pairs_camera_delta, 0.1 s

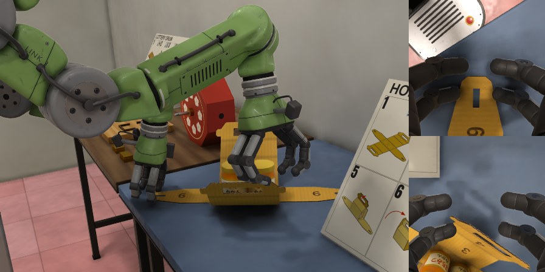R 122 77 813, 18 98 12, -85 21 -48, 47, tips 18 -32 131, 18 31 131, -18 31 131, -18 -31 131. L -130 137 1074, -13 94 32, 14 -30 94, 20, tips 18 20 129, 18 -16 128, -18 -26 130, -18 26 131. Base. Camera 439, -8 -95 -29

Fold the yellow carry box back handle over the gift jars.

R: position x=+0 y=+0 z=+0 grip=-1 thumb thumb_x=+0 thumb_y=+0 thumb_z=+0 index index_x=+0 index_y=+1 index_z=+0 middle middle_x=+0 middle_y=+0 middle_z=+0 ring ring_x=+0 ring_y=+0 ring_z=+0 | L: position x=-2 y=-5 z=+3 rotation rx=+0.0 ry=+0.4 rz=+0.5 grip=+9 thumb thumb_x=+0 thumb_y=+2 thumb_z=+2 index index_x=+0 index_y=-6 index_z=+3 middle middle_x=+0 middle_y=+5 middle_z=+0 ring ring_x=+0 ring_y=-4 ring_z=+1 | base forward=+0 left=+0 turn_left=+0.0
